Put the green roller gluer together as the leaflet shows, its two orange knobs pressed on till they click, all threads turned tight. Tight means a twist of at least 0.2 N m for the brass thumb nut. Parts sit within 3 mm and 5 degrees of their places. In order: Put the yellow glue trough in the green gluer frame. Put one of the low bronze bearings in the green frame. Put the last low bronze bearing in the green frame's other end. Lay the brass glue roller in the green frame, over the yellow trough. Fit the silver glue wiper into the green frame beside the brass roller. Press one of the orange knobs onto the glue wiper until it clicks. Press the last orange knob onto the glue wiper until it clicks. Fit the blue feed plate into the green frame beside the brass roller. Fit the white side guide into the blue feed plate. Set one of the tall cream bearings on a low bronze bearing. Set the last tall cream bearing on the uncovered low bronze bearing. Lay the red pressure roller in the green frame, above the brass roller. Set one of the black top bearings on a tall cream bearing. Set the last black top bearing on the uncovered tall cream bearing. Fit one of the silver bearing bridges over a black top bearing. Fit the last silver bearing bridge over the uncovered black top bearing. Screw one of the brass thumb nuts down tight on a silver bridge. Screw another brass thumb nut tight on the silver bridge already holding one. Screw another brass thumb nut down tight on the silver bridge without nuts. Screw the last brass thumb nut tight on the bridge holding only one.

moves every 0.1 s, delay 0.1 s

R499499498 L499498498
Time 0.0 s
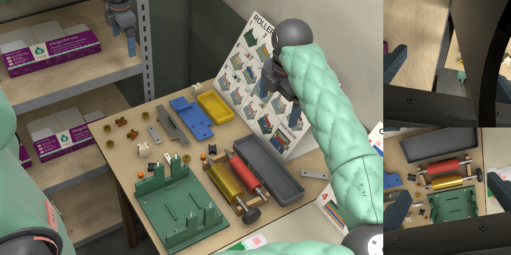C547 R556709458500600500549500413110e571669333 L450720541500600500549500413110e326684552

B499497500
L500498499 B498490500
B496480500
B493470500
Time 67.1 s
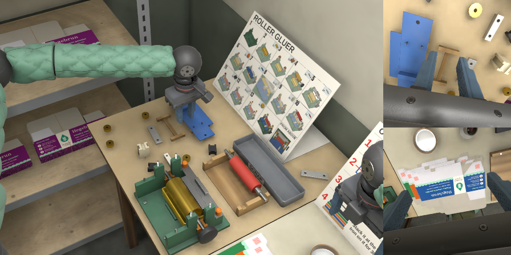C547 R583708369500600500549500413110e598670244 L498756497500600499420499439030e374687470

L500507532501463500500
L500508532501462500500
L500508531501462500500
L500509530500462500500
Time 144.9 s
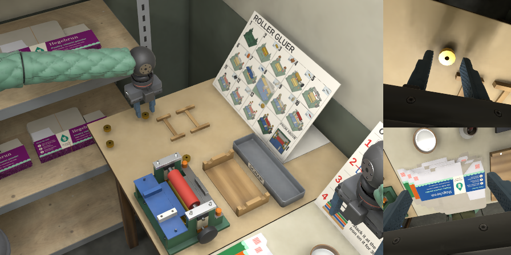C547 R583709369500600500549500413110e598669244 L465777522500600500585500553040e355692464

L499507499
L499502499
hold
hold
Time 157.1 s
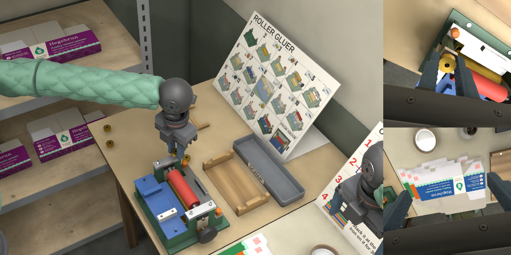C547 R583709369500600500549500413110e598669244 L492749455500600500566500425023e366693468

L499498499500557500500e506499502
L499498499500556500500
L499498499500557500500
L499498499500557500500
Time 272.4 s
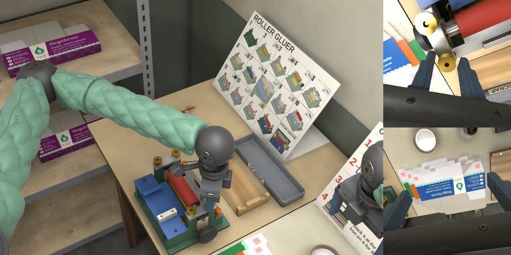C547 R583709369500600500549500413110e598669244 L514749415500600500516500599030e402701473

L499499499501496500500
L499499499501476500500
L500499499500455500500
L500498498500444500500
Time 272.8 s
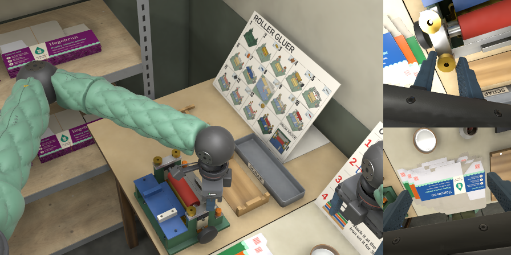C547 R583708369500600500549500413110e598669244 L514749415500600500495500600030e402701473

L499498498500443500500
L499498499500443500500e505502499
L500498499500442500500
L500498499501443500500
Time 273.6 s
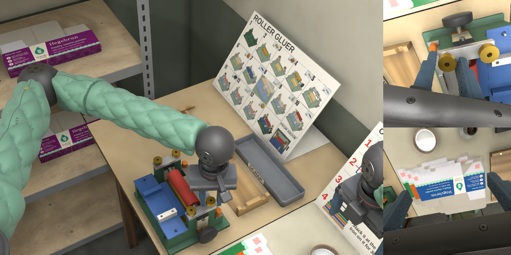C547 R583709369500600500549500413110e598669244 L514749415500600500401500484030e403703473

L499498499500443500500
L500499499500443500500e503504500
L500498498500443500500
L500498498500442500500
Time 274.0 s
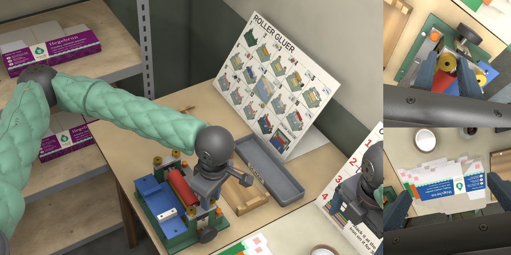C547 R583708369500600500549500413110e598669244 L514749415500600500445500417030e402704473

L499498498500441500500e503502500
L500498499500442500500
L500498499500442500500
L500499499500443500500
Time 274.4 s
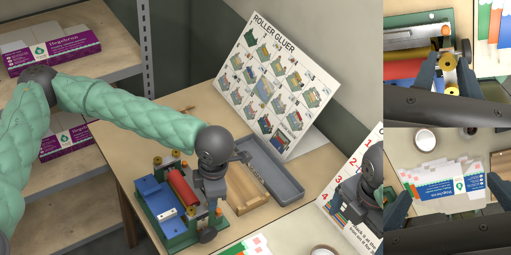C547 R583708369500600500549500413110e598669244 L514749415500600500526500403030e402704473

L499499499500442500500e502504500
L499499498500443500500
L499498498500442500500
L500498498500442500500e504503500
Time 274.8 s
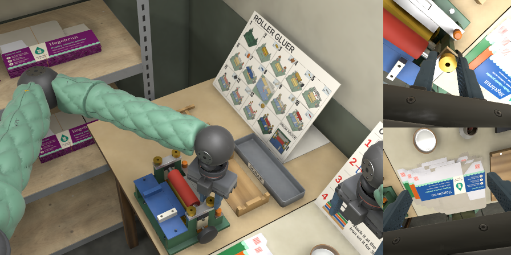C547 R583709369500600500549500413110e598669244 L514749415500600500589500455030e402705472

L500498499500443500500
L500498499500443500500
L499498499500447500500
L499498499500465500500
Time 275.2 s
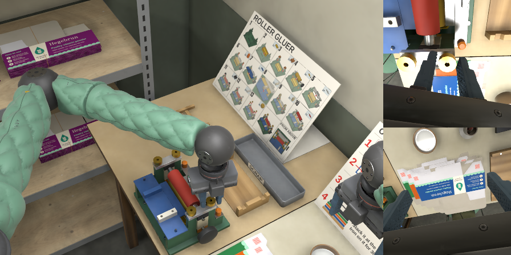C547 R583709369500600500549500413110e598669244 L514749415500600500594500535030e402706472

L499499499500487500500
hold
L500498499501500500470
hold
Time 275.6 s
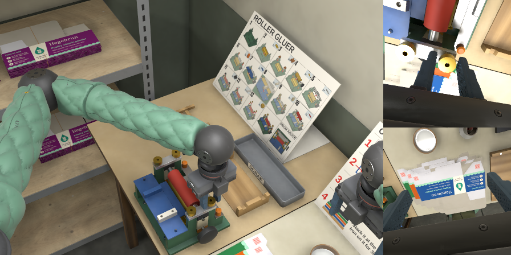C547 R583708369500600500549500413110e598669244 L514749416500600500584500554030e402707472

hold
hold
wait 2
L500499498500523500500e503497501
L500499498500547500500
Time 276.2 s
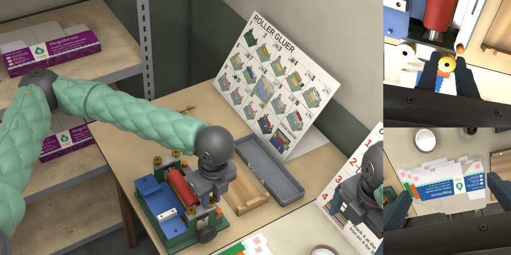C547 R583708369500600500549500413110e598669244 L514749415500600500584500554024e402707472

L499499498500557500500
L499499498500558500500
L499499498500558500500
L499499498500558500500e504499500
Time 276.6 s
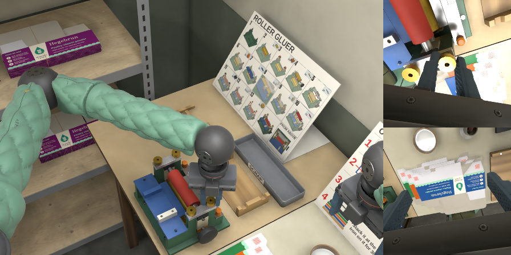C547 R583709369500600500549500413110e598669244 L514749416500600500599500483024e402705472

L499499498500557500500
L499499498500558500500
L498499498500558500500
L498499499500559500500e503499500
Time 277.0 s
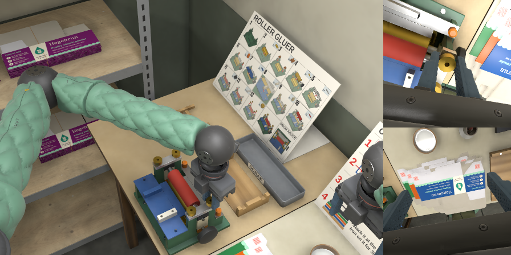C547 R583708369500600500549500413110e598669244 L514749415501600500554500416024e402705473

L499499499500558501500
L500498499500558500500
L500498499500557500500
L499498499501557500500e505499500
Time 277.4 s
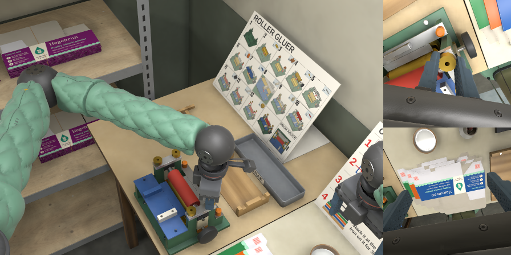C547 R583708369500600500549500413110e598669244 L514749415500600499472499404023e402704473

L499498499501558500500
L499498499500558500500
L499498499500557500500e505498500
L499498499500558500500
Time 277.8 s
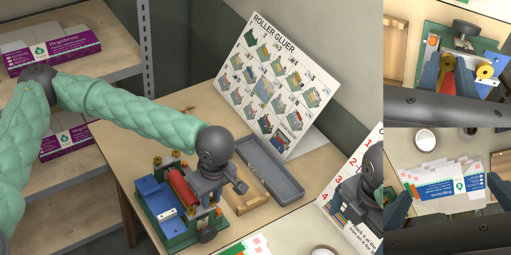C547 R583709369500600500549500413110e598669244 L514749415500600500410499456023e402703473

L499498499500558500500
L499498499500557500500
L499498499500558500500
L499498499500558500500e502499501
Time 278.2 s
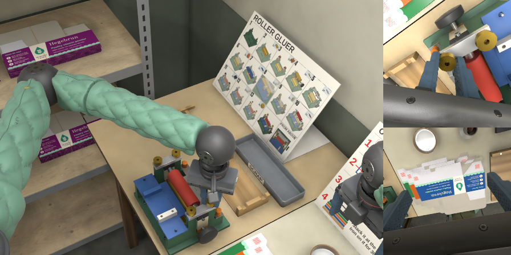C547 R583709369500600500549500413110e598669244 L514749415499600500407499537023e403702473

L499498499500558499500
L499498499500557500500
L499498499500557500500
L499498499500553500510e502498501
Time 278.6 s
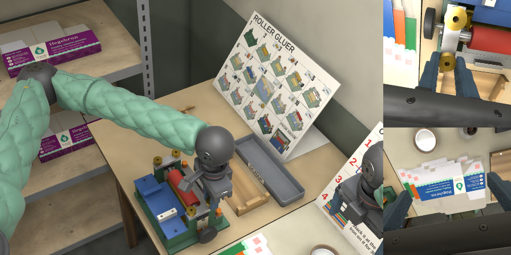C547 R583708369500600500549500413110e598669244 L514749415500600500466500594023e402702473

L499498499500535500508
L499498499500513500500
hold
L500498498500496500500
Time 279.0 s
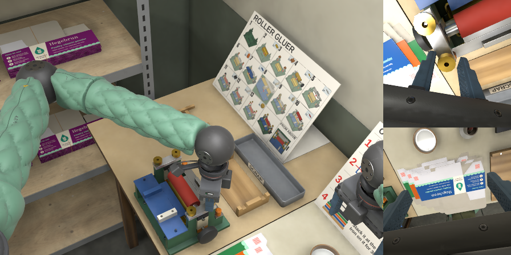C547 R583708369500600500549500413110e598669244 L514749415500600500516500599030e402701473

L500498498500477500500
L499498499500456500500
L499498499500445500500
L499499499501443500500e504503500
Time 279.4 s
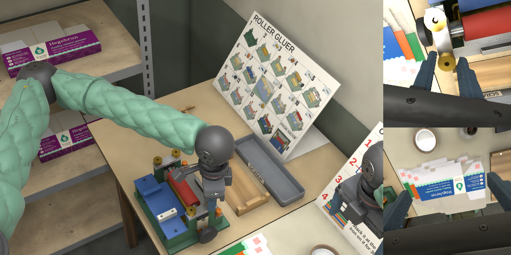C547 R583709369500600500549500413110e598669244 L514749415500600500484500599031e402701473

L500499498501443500500
L500498498500441500500
L499498498500442500500
L499498499500443500500e503502500
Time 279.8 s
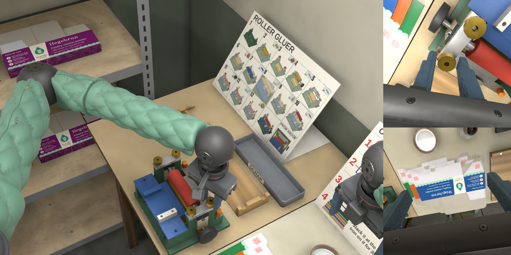C547 R583708369500600500549500413110e598669244 L514749415500600500416500554031e402702473

L500499499500443500500
L500499499500442500500
L500498498500443500500e504503500
L499498498500442500500
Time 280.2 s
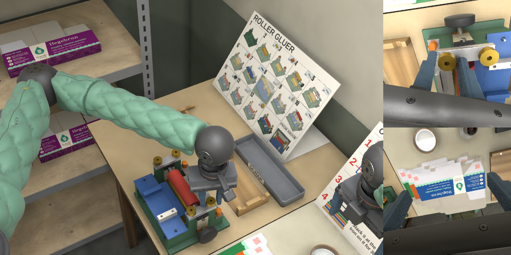C547 R583708369500600500549500413110e598669244 L514749415500600500403500475031e402703473

L499498499500442500500
L500499499500443500500
L500498499500443500500e504502500
L500498498500443500500
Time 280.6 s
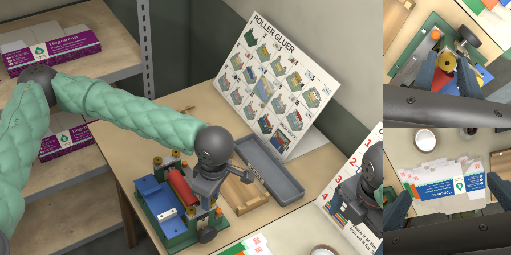C547 R583708369500600500549500413110e598669244 L514749415500600500455500411031e402704473

L500498498500443500500
L500499498500442500500
L499498499500442500500e503502500
L499499499500442500500
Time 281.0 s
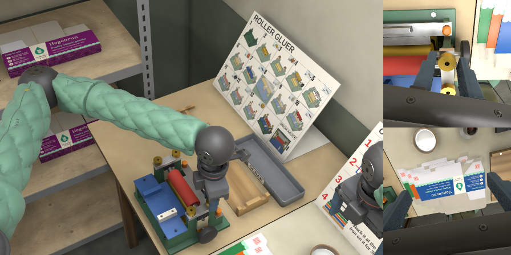C547 R583709369500600500549500413110e598669244 L514749415500600500535500406031e403705473

L499498499500443500500
L500498499500442500500
L500499499500442500500e503503500
L500499498500442500500
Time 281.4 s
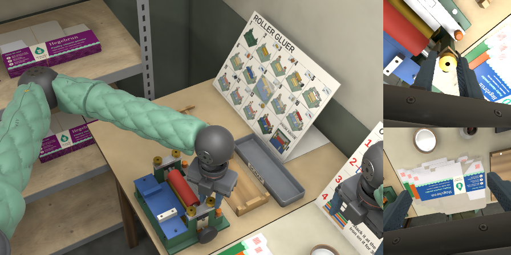C547 R583708369500600500549500413110e598669244 L514749415500600500593500464031e402705472

L499498499500443500500
L499498498500446500500
L500498499500465500500
hold
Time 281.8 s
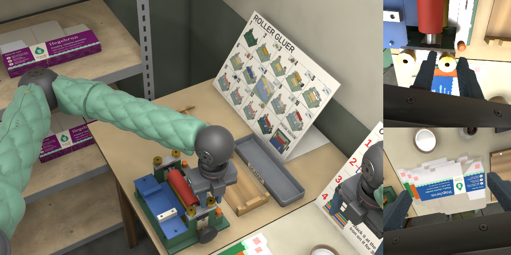C547 R583709369500600500549500413110e598669244 L514749415500600500590500543031e402706472

L499499499501498500500
L499498499501500500470
hold
hold
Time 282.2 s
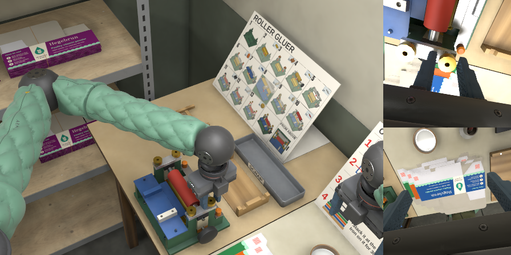C547 R583709369500600500549500413110e598669244 L514749415500600500584500554031e403707472

hold
hold
hold
L500499498500523500500e503497501
L500499498500547500500
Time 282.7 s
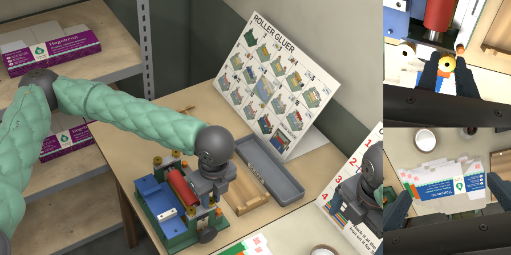C547 R583708369500600500549500413110e598669244 L514749416500600500584500554024e403707472

L500499498500557500500
L499499498500558500500
L499499498500558500500
L499499498500558500500e504498500
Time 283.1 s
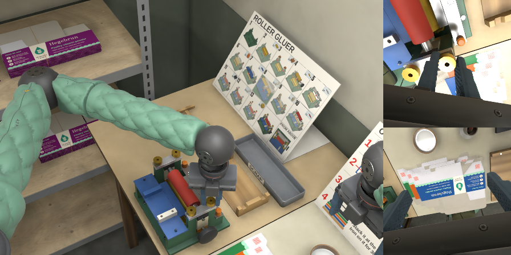C547 R583709369500600500549500413110e598669244 L514749416500600500599500483024e402705472

L499499498500558500500
L499498498500558500500
L499498498500557500500
L499498499500559500500
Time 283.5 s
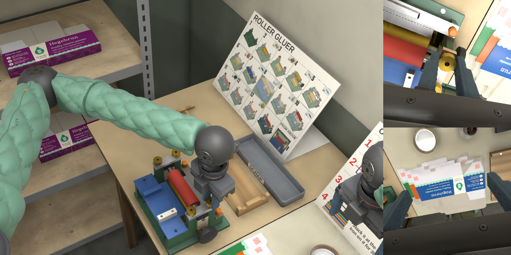C547 R583708369500600500549500413110e598669244 L514749415500600500554500416023e402704473

L499498499500558500500e504499500
L499498499500558500500
L499498499500558500500
L499498499500557500500
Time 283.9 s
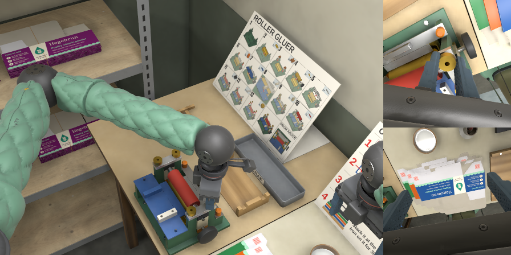C547 R583708369500600500549500413110e598669244 L514749415500600499472500404023e402704473

L499498499501557500500e506497500
L499498499501558500500
L499498499500557500500
L499498499500558500500
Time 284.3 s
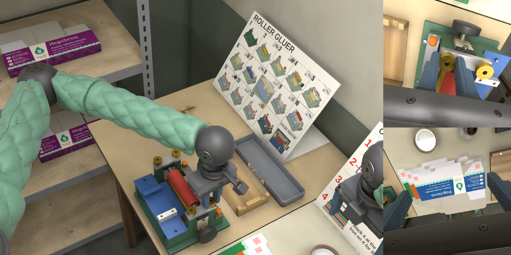C547 R583708369500600500549500413110e598669244 L514749415500600500410500456023e402703473

L499498499500558500500
L499498499500557500500e505498500
L499498499500557500500
L499498499500557499500
